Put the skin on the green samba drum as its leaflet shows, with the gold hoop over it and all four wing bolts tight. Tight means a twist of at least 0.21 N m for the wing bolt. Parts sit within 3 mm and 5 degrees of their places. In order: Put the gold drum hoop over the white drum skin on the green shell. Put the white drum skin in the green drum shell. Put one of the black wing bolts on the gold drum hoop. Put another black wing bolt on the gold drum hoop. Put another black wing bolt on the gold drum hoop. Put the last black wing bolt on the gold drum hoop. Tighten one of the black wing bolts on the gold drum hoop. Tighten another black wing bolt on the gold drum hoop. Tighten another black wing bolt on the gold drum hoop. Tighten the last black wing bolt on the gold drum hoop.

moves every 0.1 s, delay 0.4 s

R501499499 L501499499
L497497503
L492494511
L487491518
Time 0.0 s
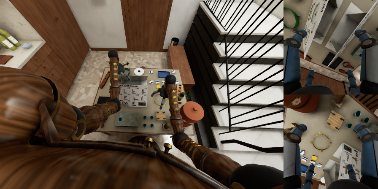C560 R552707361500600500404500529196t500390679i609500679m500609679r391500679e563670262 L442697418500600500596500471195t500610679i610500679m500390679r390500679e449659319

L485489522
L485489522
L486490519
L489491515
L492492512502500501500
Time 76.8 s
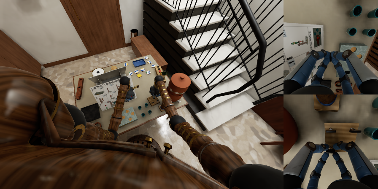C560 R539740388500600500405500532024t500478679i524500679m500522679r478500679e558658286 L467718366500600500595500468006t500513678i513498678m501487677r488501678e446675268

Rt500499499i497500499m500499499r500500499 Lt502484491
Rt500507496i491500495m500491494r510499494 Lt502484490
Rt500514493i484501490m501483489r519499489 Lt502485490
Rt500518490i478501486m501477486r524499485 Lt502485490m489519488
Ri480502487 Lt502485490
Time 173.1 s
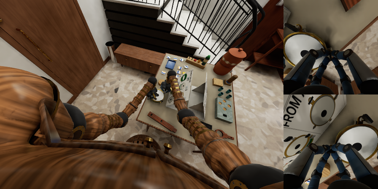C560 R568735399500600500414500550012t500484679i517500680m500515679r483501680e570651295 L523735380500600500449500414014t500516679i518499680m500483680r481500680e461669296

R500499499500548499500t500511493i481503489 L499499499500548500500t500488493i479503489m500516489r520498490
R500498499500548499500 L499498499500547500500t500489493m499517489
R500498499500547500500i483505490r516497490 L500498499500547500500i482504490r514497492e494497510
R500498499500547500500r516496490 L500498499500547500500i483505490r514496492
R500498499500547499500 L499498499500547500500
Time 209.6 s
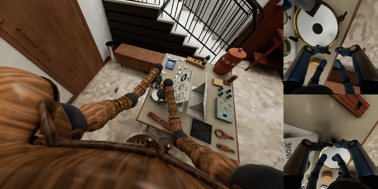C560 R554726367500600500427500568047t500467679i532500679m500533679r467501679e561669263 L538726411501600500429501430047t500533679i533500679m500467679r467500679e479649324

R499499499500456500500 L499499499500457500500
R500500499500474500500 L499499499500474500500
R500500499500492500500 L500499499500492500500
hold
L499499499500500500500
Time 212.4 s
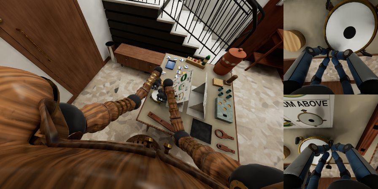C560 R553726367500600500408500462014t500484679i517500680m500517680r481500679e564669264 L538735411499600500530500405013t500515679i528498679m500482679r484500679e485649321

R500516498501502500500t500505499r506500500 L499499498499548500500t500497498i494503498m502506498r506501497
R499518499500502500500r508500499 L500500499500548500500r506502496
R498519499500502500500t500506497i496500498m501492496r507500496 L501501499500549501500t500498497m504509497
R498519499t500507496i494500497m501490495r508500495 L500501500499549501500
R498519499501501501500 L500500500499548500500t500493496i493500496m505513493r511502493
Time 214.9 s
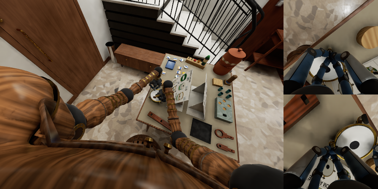C560 R555731367500600500547500588003t500489680i504501674m496512681r487499680e559669264 L538735411499600500525500597004t500509678i519499676m496485678r490499679e472646334

R499515501501550499500 Li496501498
R500515500500550499500
R501515501500549500500 Lm501511494
R502515501501546499500
R501515500500529499500
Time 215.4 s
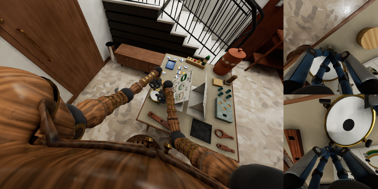C560 R554731367500600500599500515004t500490681i503502675m495513682r487499680e557669264 L539735412500600500525500597004t500509678i520500676m499486678r490499678e472646334

hold
R503515500500502499500
hold
hold
hold
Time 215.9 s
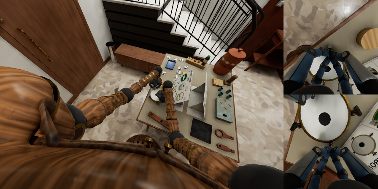C560 R554731367500600500579500439004t500490680i503503675m495513682r487500680e556669264 L539735412500600500525500597003t500509678i521500676m499487678r490499679e472646334

hold
L502501500
L503501501
hold
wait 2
R504509501t500507496i499497500m504487493r509500495 Lt500496498i497500499m500506497r507501496
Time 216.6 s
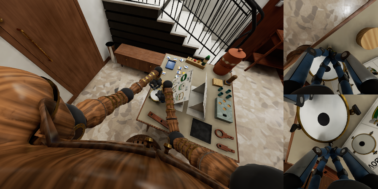C560 R554731368500600500579500438004t500490680i503503675m495513682r487500680e556669264 L539735412500600500525500597003t500509678i521500676m500487677r490499679e473646334

R505503502t500496499i510497503m504499496r498500498 Lt500499500i499500500m500501500r501500500
R504498503t500485500i522497504m504517500r485501500 L500499499t500501500i501500500m500499500r499500500
R502494502t500481500i527498504m504521500r481501500 L500495498t500501500i502500500m499498500r499500500
R501493500t500483500i528499504m503517499 L499485498t500502499i502501499m499497499r499500499
Rt500490498i514500501m501508498r491500500 L498477498t500502499i502501499m500497500r498500499
R499499498i505500501 L493480502t500511500i509500501m500492501r490501500
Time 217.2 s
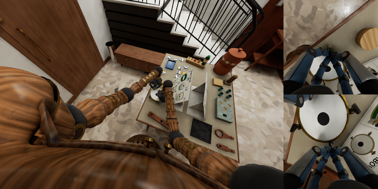C560 R554731367500600500578500438008t500487680i506501675m496514681r486499679e555669263 L539735411499600500525500597004t500510679i521500677m500487678r489499679e472645333

Rt500499499 L489488506t500516500i516500502m500486501r484501500
Ri499500500 L491495505t500518501i517500502m500485501r483501500
Lr488501500
Li504500501
Li499500501
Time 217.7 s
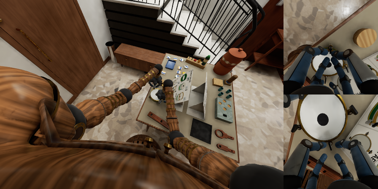C560 R555729368500600500578500438046t500467678i534500679m500532679r468500679e555669263 L537727412500600500525500597018t500518678i528500677m500480678r482499679e469647333

Li497500500
Li496500500
L499499498i496500500
Li495500500
L499499498i495500500
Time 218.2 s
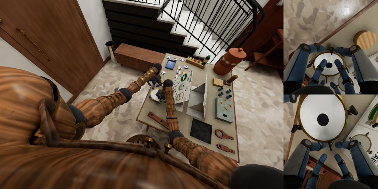C560 R554729368500600500578499438046t500467679i533500679m500532679r468500679e555669263 L535726413500600500525500597046t500533679i541500679m500467679r468500679e468646333

hold
hold
hold
R500500499500480501500 L500500499500480500500
R500501500500460501500 L500501500500460499500
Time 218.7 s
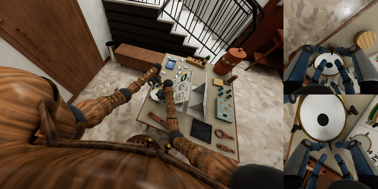C560 R555729368500600500578499438046t500467679i533500679m500532679r468500679e555669263 L535726412500600500525500597046t500533679i534500679m500467679r468500679e468647333

R500501500501453500500 L500501499500453499500
R499501500501453500500 L500501499500452500500
R500501500500453500500 L500501499500453501500
R500501500500453500500 L500502499500453500500
R500501500500453500500 L500501499501453500500
R500501500500453500500 L500501499500453500500
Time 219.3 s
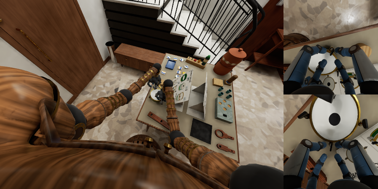C560 R554730368500600500598500482046t500467679i533500679m500533679r468500679e556669263 L535727413501600500477500597046t500533679i533500679m500467679r468500679e470648331

R499501500500453500500 L500500500500453500500
R499501500500453500500 L501501500500453500500
R499501500500453500500 L500501499500453500500
R500501500500453500500 L500501499500453500500
R500501500500453500500 L500501499500453501500
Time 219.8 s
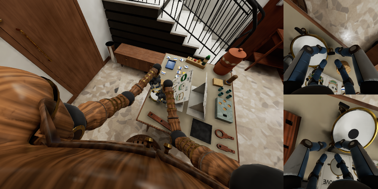C560 R554730368500600500575500566046t500467679i533500679m500533679r468500679e558669264 L535728413501600500409501541046t500533679i533500679m500467679r468500679e474649328

R499500499500453500500 L500501499500453500500
R500499499500453500500 L500501500500453500500
R500499499500453500500 L500501500500453500500
R500499499500453500500 L501501499500453500500
R500499499500453500500 L500501499500453500500
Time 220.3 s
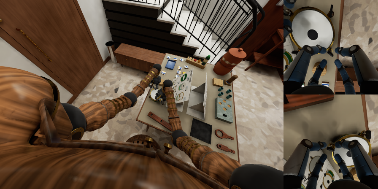C560 R554731369500600500493500600046t500467679i533500679m500533679r468500679e561669264 L535729413500600500412500453046t500533679i533500679m500467679r468500679e478649326

R499499499500453500500 L500500500501453500500
R499499499500454500500 L499500500501453500500
R500499499501454500500 L499501499500453500500
R500499499501453500500 L500501499500453500500
R500500499500453500500 L500501499500453500500
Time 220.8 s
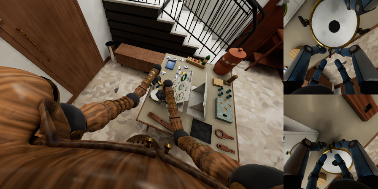C560 R554731369500600500417500556046t500467679i533500679m500533679r468500679e563668265 L536730413500600499484499401046t500533679i533500679m500467679r468500679e482649324

R500499500500453500500e502498504 L500500499500453500500
R500499499500453500500 L500500500500454500500
R499499499500453500500 L500500499501469500500
R499499499501454500500
R500499499501467500500
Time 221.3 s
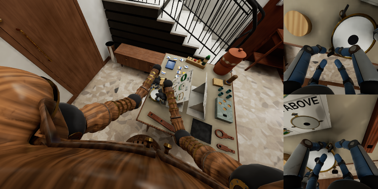C560 R554731369500600500405500469046t500467679i533500679m500533679r468500679e566668265 L536731414500600500568500427046t500533679i533500679m500467679r468500679e486648322

L500499499500500500500
R500499499500498500500
R499500499
Ri498500500m500499500r501500500 L499499499t500498500i499500500m500501500r501500500
R499501499t500504500i494500500m500495500r505500500 L499501499500501500500t500494500i495500500m500505500r504500500
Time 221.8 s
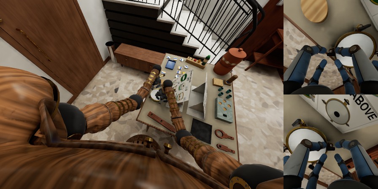C560 R554731369500600500458500409046t500467679i533500679m500533679r468500679e567668265 L536731414500600500593500465046t500533679i533500679m500467679r468500679e488648321

R500504499500501499500 L500504498500502500500
R500507499t500504501i494500500m500495500r506500500 L500505498500502500500t500494500i495500500m500505500r505500500
R500507500500502500500t500504501i494500500m500495500r506500500 L499505499t500494500i495500500m500505500r505500500
R499504499t500505500i494500500m500495500r506500500 L499504499500501500500t500494500i495500500m500505500r505500500
R499502499500501500500t500506500i494500500m500494500r506500500 L499502499500502500500t500494500i495500500m500505500r505500500
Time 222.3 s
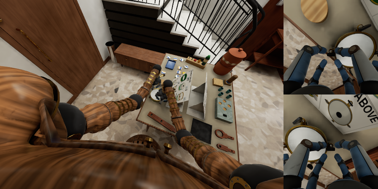C560 R554732369500600500460500408044t500468679i531500679m500531679r469500679e567668265 L536732414500600500593500464042t500530679i532500679m500468679r469500679e488648321

R500501499500502500500t500506500i494500500m500494500r506500500 L500500499501502500500t500494500i495500500m500505500r505500500
Rt500506500i493500500m500494500r506500500 L500499499501502500500t500494500i494500500m500505500r505500500
R500499499500501500500t500506499i493500499m500494499r506500499 Lt500494500i494500500m500505500r505500500
R500499499500502500500t500506499i493500499m500494499r507500499 L499499499500502500500t500499500i494500500m500506500r505500500
R499499499501516500500t500505500i498500499m500494500r502500500 L499500499500516500500t500500499i494500500m500506500r506500500
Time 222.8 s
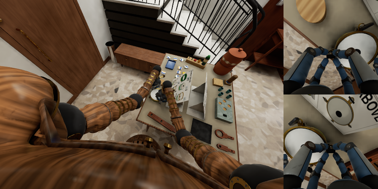C560 R554735369500600500458500409028t500476679i522500680m500523679r478500679e567668265 L536735414500600500592500461025t500521679i524500679m500476679r476500679e488647322

R499499499501536500500t500505500m500495500r501500499 L498500499500535500500i494500499m500501499r506500499
R499500499500546500500t500502498i491501496m500496497r508499496 L498500499500546500500i493500499r501500499
R499500499500549500500t500506495i484502492m500490493r515498492 L499500498500548500500t500496498i496500498m501505498r503500498
R499500499500549500500t500510493i478502487m501485489r521498488 L499499499500548500500t500492496i491500494m502513494r509500495
R499499500500549500500i481503489r519497489 L499499499500548500500t500488493i486499490m502519490r516500491
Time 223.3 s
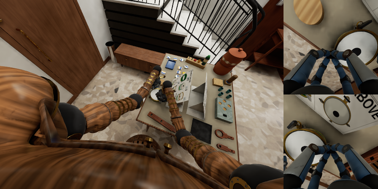C560 R554735369500600500447500415011t500485679i516499680m500515679r483501680e567668265 L536735414500600500587500450015t500516680i516500680m499482680r483500679e488647322

R500498500500549500500m502486491 L500499499500548500500t500487493i483499490m502520489r518501490
R500498499500549500500i483504490r517496490 L500498499500549500500i484498490m502518490
R500498499500548500500i483505490 L500498499500549500500r516502491
R500498499500548500500 L500498499500548500500r516503490
R500498499500549500500 L499498499500548500500m503517490
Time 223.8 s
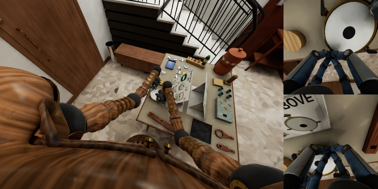C560 R554736369500600500400500491007t500487678i513498679m499513677r486502678e564669264 L536735413500600500515500401010t500515678i512501678m498485679r486499678e484648323

R500499499500549500500 L499498499500548500500
R500499499500549500500i483506490r517495490 L499498499500548500500
R499499499500549500500 L500497499500548500500
R499498499500549500500 L500498499500548500500
R500498499500549500500r517494490 L500498499500549500500i484497491m504516491r516504491
